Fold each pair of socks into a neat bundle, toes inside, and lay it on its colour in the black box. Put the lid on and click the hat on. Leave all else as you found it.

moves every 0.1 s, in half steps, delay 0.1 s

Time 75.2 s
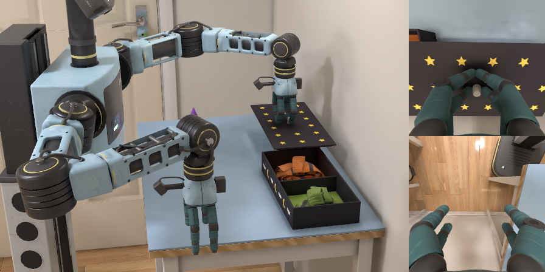C523 R492683557500600500486500599095t519444631i519555631m481555631r481445631e425635520 L554687718500600501487499599000t518504631i519491631m481485631r481515631e485633752

L504498371i500503499e548492430
L504498371
L504496371
L502496372
L502498372
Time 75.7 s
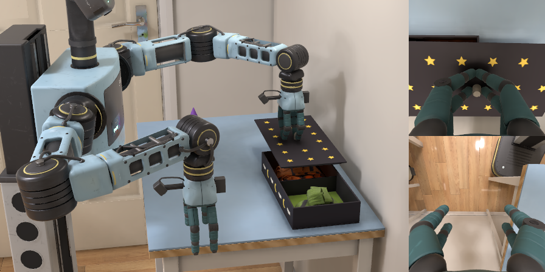C523 R492683557500600500486500599095t519444631i519555631m481555631r481445631e425636520 L555687692500600501486499599000t518504631i519491631m481485631r481515631e495633737

L502500372498498500500
L504500372
L504498383t500498499e516498395
L503500397e509494400
L500510433e505500430
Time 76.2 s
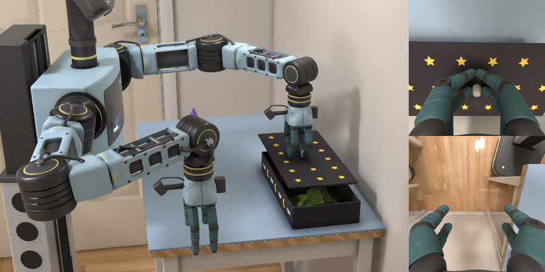C523 R492683557500600500486500599095t519444631i519555631m481555631r481445631e425636520 L556687660499600500485500599000t518504631i519491631m481485631r481515631e501633714

L498520465
hold
L500508500
hold
hold
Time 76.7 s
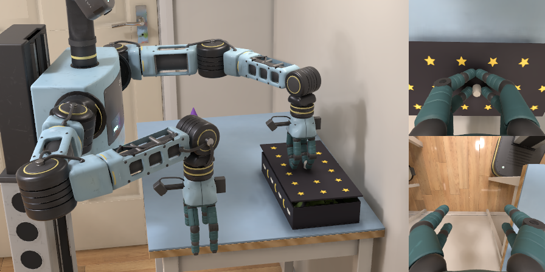C523 R492683557500600500486500599095t519444631i519555631m481555631r481445631e425636520 L556690651499600500485500599000t518504631i519491631m481485631r481515631e502634705

hold
L497498504
hold
L497500504500500498500
L497502504503500496500
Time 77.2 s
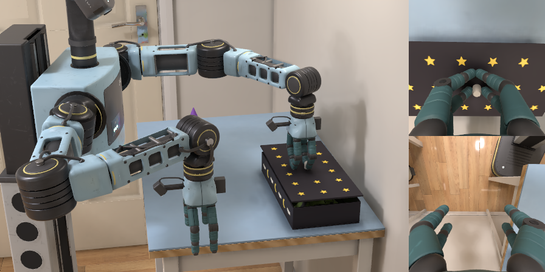C523 R492683557500600500486500599095t519444631i519555631m481555631r481445631e425636520 L556690651500600500485500599000t518504631i519491631m481485631r481515631e502634705

L497504504
L497506504
L496508501
L496510501
L498510502
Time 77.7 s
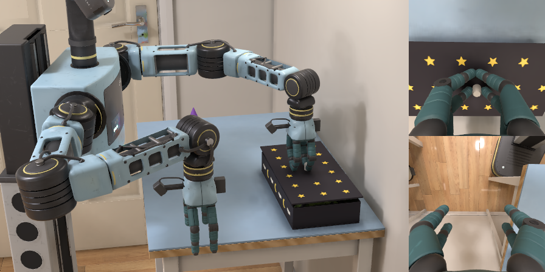C523 R492683557500600500486500599095t519444631i519555631m481555631r481445631e425636520 L556691651501600501485499599000t518504631i519491631m481485631r481515631e502635706

L498510502
L498510502
L498510502
L497508504
hold
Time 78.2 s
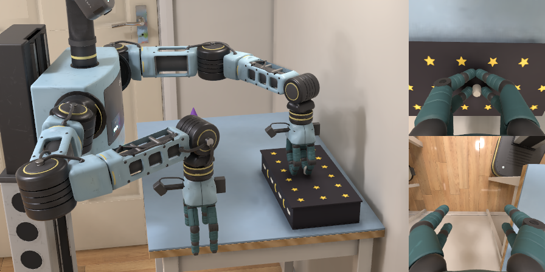C523 R492683557500600500486500599095t519444631i519555631m481555631r481445631e425636520 L556694651501600501485499599000t518504631i519491631m481485631r481515631e502636706

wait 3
Lt500499499i500502499m500504499r500496499
L498500502t500508501i500495500m500499500r500501500
Lt500518500i500485500m500492500r500508500
Lt500522500i500482500m500489500r500511500
Lt500519500m500490500
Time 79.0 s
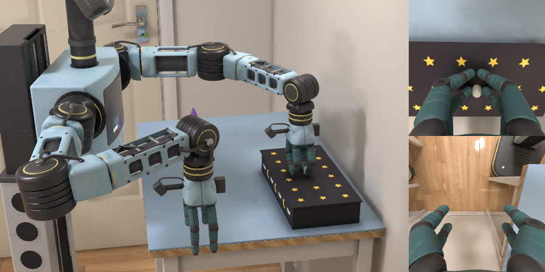C523 R492683557500600500486500599095t519444631i519555631m481555631r481445631e425636520 L556694651501600501485499599002t518508631i519490631m481484631r481516631e502636706

L498496502t500513499i500489500
L498480502t500503500
L497462504t500505500i500490500m500493500r500507500
L491460515i500494500
L482470531t500502500i500497500
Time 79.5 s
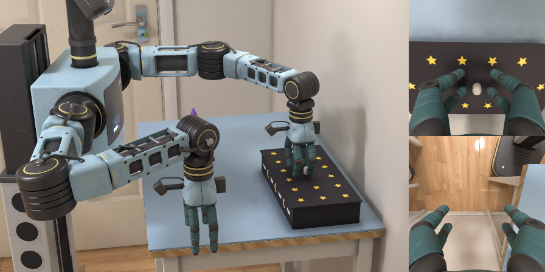C523 R492683557500600500486500599095t519444631i519555631m481555631r481445631e425636520 L556692651501600501485499599043t518530631i519471631m481473631r481527631e502635706

L465486567
L447494596
L435496620e470494637
L427498629e456492638
L424498630
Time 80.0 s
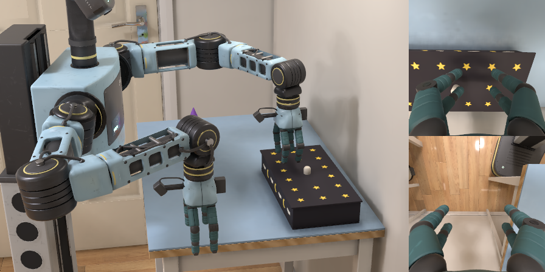C523 R492683557500600501486499599095t519444631i519555631m481555631r481445631e425636520 L548688666502600501485499599048t518532631i519467631m481468631r481532631e499633726

L424498632
L426498633
L426500633
L426502631
L426502631
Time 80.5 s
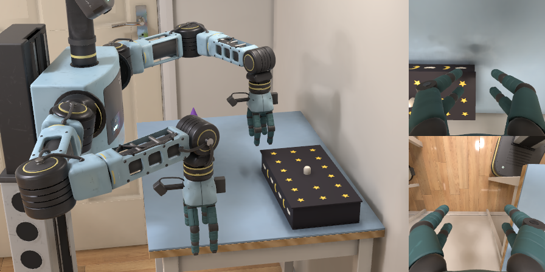C523 R492683557500600501486499599095t519444631i519555631m481555631r481445631e425635520 L532687695502600500485500599048t518532631i519468631m481468631r481532631e483633754

L426502631
L426502633
L424504632
L424506632
L426508631501498504500
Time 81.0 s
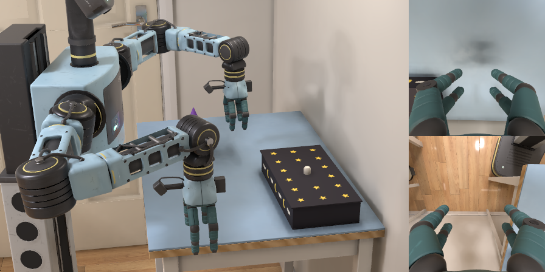C523 R492683557500600500486500599095t519444631i519555631m481555631r481445631e425635520 L517688723502600500485500599048t518532631i519468631m481468631r481532631e456635772

L426508631e373508517
Re502504500 L426506631e377512505
L426506631e381514496
L426506631e394512488
L427508629
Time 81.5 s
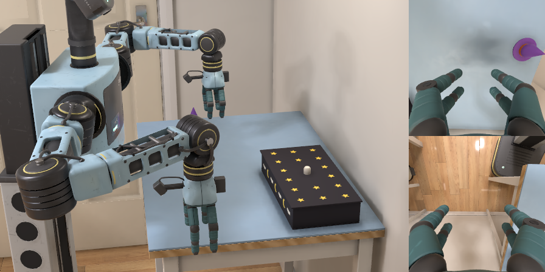C523 R492683557500600500486500599095t519444631i519555631m481555631r481445631e425636520 L501689752501600500485500599048t518532631i519468631m481468631r481532631e427637775

L430508621
L439506609
L454512581
L470520551
L485518526
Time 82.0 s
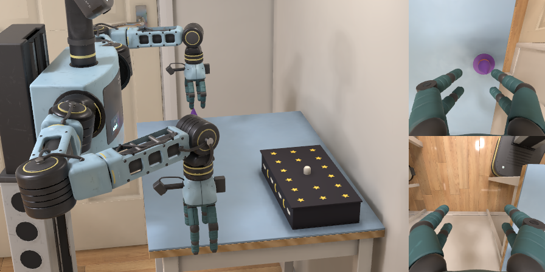C523 R492683557500600500486500599095t519444631i519555631m481555631r481445631e425635520 L487691777501600500485500599048t518532631i519468631m481468631r481532631e410638772

hold
hold
hold
L498510500
L498522502e498506500
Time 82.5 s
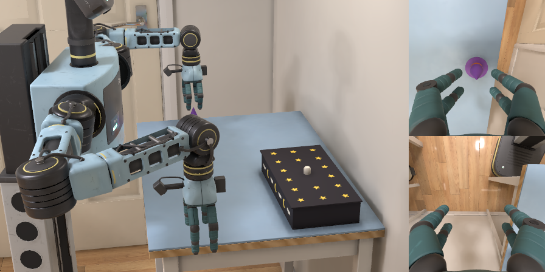C523 R492683557500600500486500599095t519444631i519555631m481555631r481445631e425635520 L485694780500600501484499599048t518532631i519468631m481468631r481532631e409638771

L498536502e502506500
L500544500e504506501
L500550500e508504501
L500550500t500495500i500505500m500505500r500495500
L498544500
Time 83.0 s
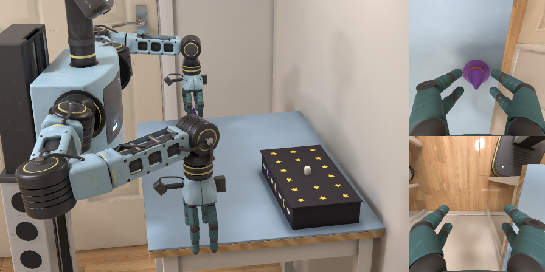C523 R492683557500600500486500599095t519444631i519555631m481555631r481445631e425635520 L485703780500600501484499599048t518532631i519468631m481468631r481532631e410639771

L496536499
L496522499t500496500i500504500m500505500r500495500
Lt500495500i500504500m500505500r500495500
Li500504500m500505500
Lt500496500i500504500m500505500r500496500
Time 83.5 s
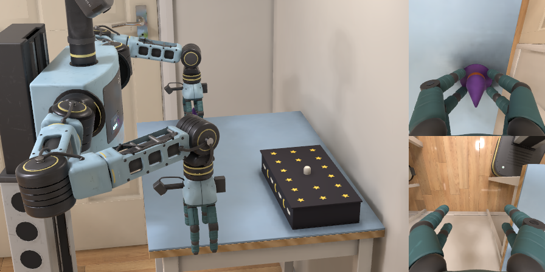C523 R492683557500600500486500599095t519444631i519555631m481555631r481445631e425635520 L485709780500600501485499599034t518524631i519474631m481475631r481525631e411639772

Lt500496500i500504500m500505500r500496500
Lt500496500i500504500m500505500r500496500
Lt500496500i500504500m500505500r500496500
Lt500496500i500504500m500505500r500496500
Lt500496500i500504500m500505500r500496500
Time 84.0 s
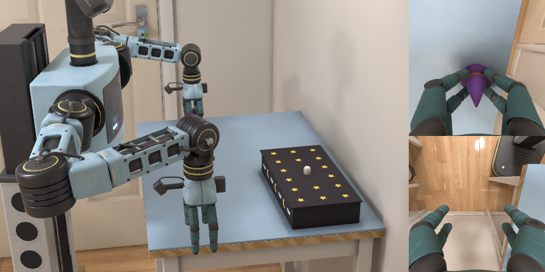C523 R492683557500600500486500599095t519444631i519555631m481555631r481445631e425635520 L485709780500600501485499599023t518518631i519479631m481482631r481520631e411639772

Lt500496500i500504500m500505500r500496500
Lt500496500i500498500m500505500r500496500
Lt500496500m500505500r500496500
L500500500t500495500m500505500r500496500
Lt500495500m500506499r500501500
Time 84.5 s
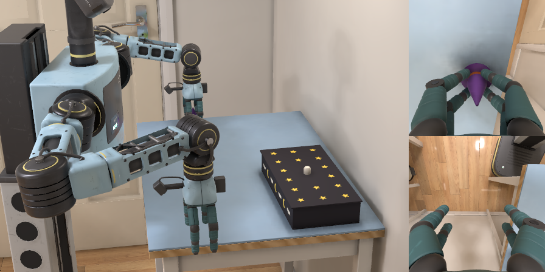C523 R492683557500600500486500599095t519444631i519555631m481555631r481445631e425635520 L485709780500600501484499599017t518514631i519480631m481486632r481515631e411639772

Lt500495500m500507499
Lt500494499m500507499
Lt500493499m500508499
Lt500493499
Lt499493497i500508498m500512495r500492497
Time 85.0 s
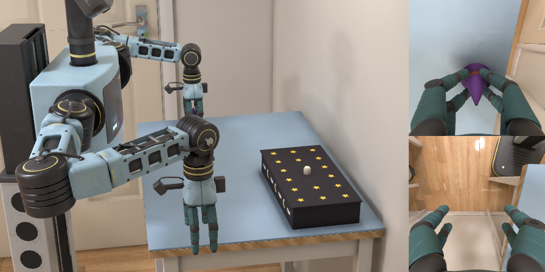C523 R492683557500600500486500599095t519444631i519555631m481555631r481445631e425635520 L485709780500600501485499599015t519511632i519479631m481488633r481516631e411639772

L498500500t499483492i500523492m500526486r500477490
L498494500t499475485i500534483m500538475r500466481
L498484500t499475484i500531481m500539472r500469480
L498466500t498478486i500529482m500532477r500473482
L499452496t497481488
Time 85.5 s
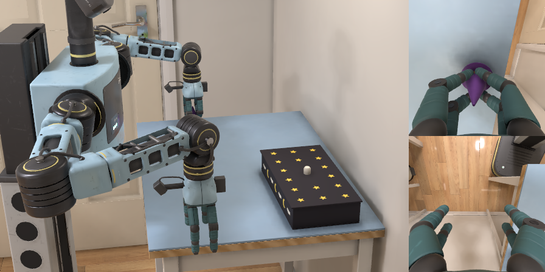C523 R492683557500600500486500599095t519444631i519555631m481555631r481445631e425635520 L485707780500600501484499599000t522503629i519487629m481500628r481505627e411639772

L507458485t496483490
L516472468
L534480439e531504510
L551480414e548504515
L562476396e572502518
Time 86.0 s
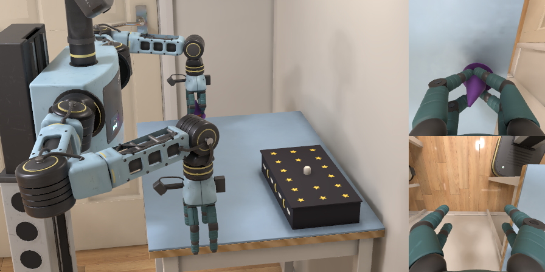C523 R492683557500600500486500599095t519444631i519555631m481555631r481445631e425635520 L489700773500600501484499599000t522502628i519487629m481501628r481507628e412638772

L566474386e582496518
L567472382498500500500i501530482e593494514
L567472382t496485491i501530481
L567472382i502530481
L567472382i502530481
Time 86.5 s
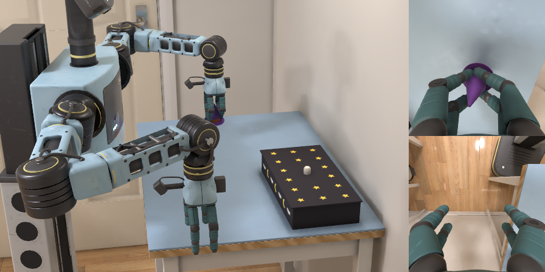C523 R492683557500600500486500599095t519444631i519555631m481555631r481445631e425635520 L504694748500600501484499599000t522502628i519487629m481501628r481507628e431638776

L567472380i502530481
L567472380t495485492i502530481
L567472382i502530481
L567472382i502530481
L569474383i502530480
